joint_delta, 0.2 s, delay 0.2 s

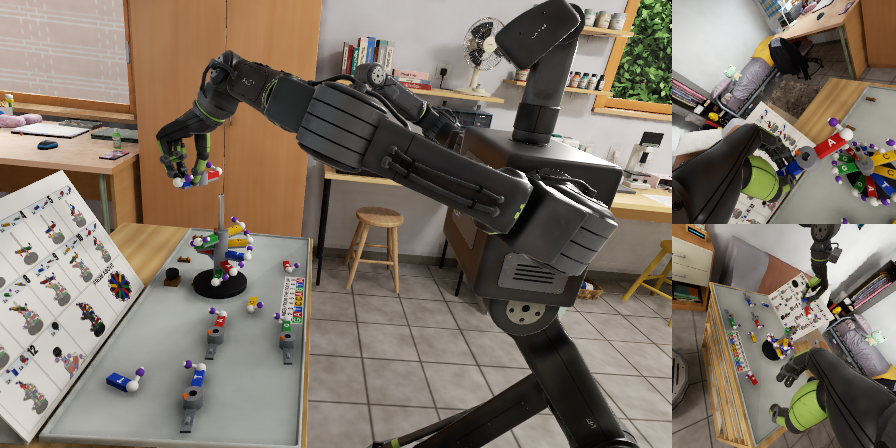R joints 97 90 -69 118 112 -79 -12, 359 -334 308, 0 0 -100, 71 70 0, 32, tips 15 23 124, 24 70 126, 6 70 125, -10 40 66, -21 39 60. L joints 109 6 -98 61 84 -66 42, 630 -31 298, 1 2 -100, -96 27 0, 10, tips 15 -32 125, 25 -57 125, 6 -58 125, -10 -43 56, -22 -42 51. Torso joints 390. Base. Camera 338 741 547, 0 -93 -37, -99 -4 11

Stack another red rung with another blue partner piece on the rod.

R500500500500500500499501t500500500i500501500r500500500l500500500 L500500500499500500500490t503478492i497511496m499509496r500500500l501500500 B498481514
